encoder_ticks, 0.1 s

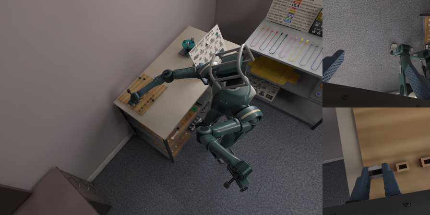R joints 78 35 -86 40 -123 71 76, 651 -473 75, 21 -44 -87, -90 -44 0, 22. L joints 104 -7 62 100 69 115 79, 314 475 379, 0 0 -100, 0 -100 0, 110. Torso joints 372. Base. Camera 601 585 1548, -9 -51 -85, -90 41 -15
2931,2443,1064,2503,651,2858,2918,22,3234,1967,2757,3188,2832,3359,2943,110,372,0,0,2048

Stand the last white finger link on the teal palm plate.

2957,2459,1066,2536,652,2893,2917,14,3234,1967,2757,3188,2833,3359,2943,110,372,0,0,2048
